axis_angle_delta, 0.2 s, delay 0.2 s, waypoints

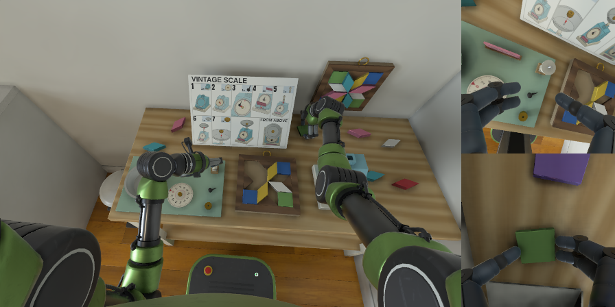R 737 -295 807, 0 0 -100, -97 -24 0, 48, tips 0 -33 129, 12 32 131, -12 32 131. L 442 123 941, 37 -10 -92, 25 -95 20, 48, tips 0 33 130, 12 -32 131, -12 -32 131. Base. Camera 102 5 1621, 51 4 -86, 7 -100 0

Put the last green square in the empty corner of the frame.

right position: 0.0 0.0 -0.2; rotation: -0.44 -0.85 0.29 0.1; gripper: 4.4; thumb: 0.0 0.0 0.0; index: 0.0 -0.5 0.0; middle: 0.0 -0.5 0.0
left position: 0.0 0.0 -0.1; rotation: 0.63 0.70 -0.34 0.3; gripper: 4.7; thumb: 0.0 0.0 0.0; index: 0.0 0.0 0.0; middle: 0.0 0.0 0.0
base: 0.0 0.1 0.0
